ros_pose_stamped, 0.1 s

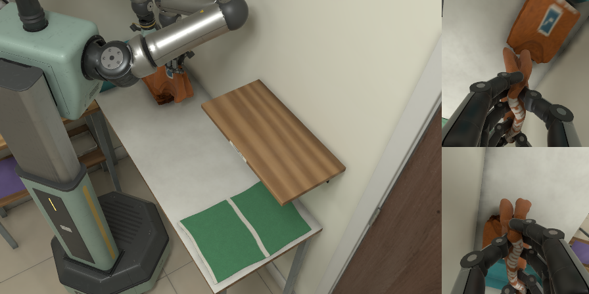R 409 -248 1031, 8 0 -100, -95 30 -8, 4, tips 0 -9 145, 23 1 145, 0 13 148, -23 4 147. L 437 -154 1030, 4 -13 -99, 96 -27 7, 5, tips 0 11 145, 23 2 146, 0 -12 147, -23 -3 146. Base. Camera -725 -832 2130, 59 21 -78, 35 -94 1
right_pose: {position: {x: 0.4092, y: -0.2479, z: 1.0306}, orientation: {x: -0.593, y: 0.804, z: -0.026, w: 0.032}}
right_gripper: {position: 0.0044}
right_thumb: {thumb_x: 0.0000, thumb_y: -0.0089, thumb_z: 0.1452}
right_index: {index_x: 0.0230, index_y: 0.0008, index_z: 0.1451}
right_middle: {middle_x: 0.0000, middle_y: 0.0131, middle_z: 0.1478}
right_ring: {ring_x: -0.0230, ring_y: 0.0042, ring_z: 0.1465}
left_pose: {position: {x: 0.4374, y: -0.1537, z: 1.0299}, orientation: {x: 0.798, y: 0.599, z: -0.024, w: 0.063}}
left_gripper: {position: 0.0052}
left_thumb: {thumb_x: 0.0000, thumb_y: 0.0113, thumb_z: 0.1446}
left_index: {index_x: 0.0230, index_y: 0.0017, index_z: 0.1455}
left_middle: {middle_x: 0.0000, middle_y: -0.0117, middle_z: 0.1470}
left_ring: {ring_x: -0.0230, ring_y: -0.0029, ring_z: 0.1459}
base: {forward: 0.0000, left: 0.0000, turn_left: 0.000}

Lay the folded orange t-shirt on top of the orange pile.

right_pose: {position: {x: 0.4157, y: -0.2526, z: 1.0299}, orientation: {x: -0.641, y: 0.766, z: -0.034, w: 0.035}}
right_gripper: {position: 0.0000}
right_thumb: {thumb_x: 0.0000, thumb_y: 0.0048, thumb_z: 0.1390}
right_index: {index_x: 0.0230, index_y: -0.0025, index_z: 0.1438}
right_middle: {middle_x: 0.0000, middle_y: 0.0028, middle_z: 0.1441}
right_ring: {ring_x: -0.0230, ring_y: -0.0012, ring_z: 0.1438}
left_pose: {position: {x: 0.4335, y: -0.1546, z: 1.0285}, orientation: {x: 0.759, y: 0.646, z: -0.018, w: 0.074}}
left_gripper: {position: 0.0000}
left_thumb: {thumb_x: 0.0000, thumb_y: -0.0007, thumb_z: 0.1389}
left_index: {index_x: 0.0230, index_y: 0.0057, index_z: 0.1436}
left_middle: {middle_x: 0.0000, middle_y: -0.0039, middle_z: 0.1443}
left_ring: {ring_x: -0.0230, ring_y: 0.0016, ring_z: 0.1438}
base: {forward: 0.0000, left: -0.0001, turn_left: 0.000}
